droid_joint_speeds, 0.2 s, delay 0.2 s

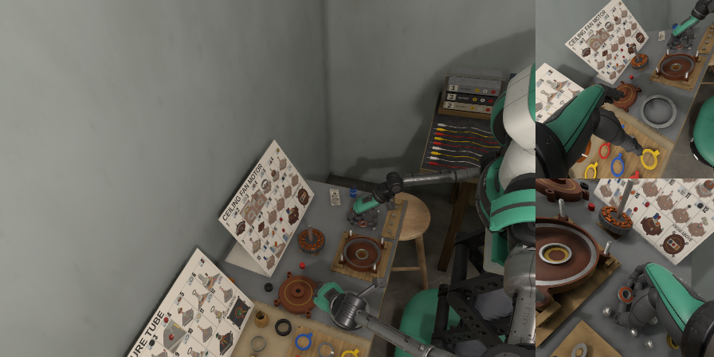R joints 0 18 -20 94 22 -48 7, 436 -122 -2, -4 17 -99, 97 25 0, 18, tips 17 23 106, 17 68 107, 6 44 71, -10 40 63, -21 39 57. L joints 77 89 -99 111 107 -37 -24, 396 318 193, -11 -14 -98, -82 58 1, 96, tips 15 12 123, 21 -106 124, 4 -106 125, -13 -107 122, -28 -104 102. Torso joints 357. Base. Camera 238 836 1235, 37 -62 -70, -91 -39 -13

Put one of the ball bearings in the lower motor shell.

[-0.02, -0.15, -0.09, 0.48, -0.33, -0.47, 0.28, 0.97, 0.000, 0.000, 0.000, 0.000, 0.000, 0.000, 0.000, 0.000, -0.014, 0.000, 0.000, -0.006, -0.002, 0.000, -0.007, 0.00, 0.00, 0.00, -0.01, 0.01, 0.00, -0.01, 0.00, 0.000, 0.000, 0.000, 0.000, 0.000, 0.000, 0.000, 0.000, 0.000, 0.000, 0.000, 0.000, 0.000, 0.000, 0.000, 0.000, 0.000, 0.000, 0.00]
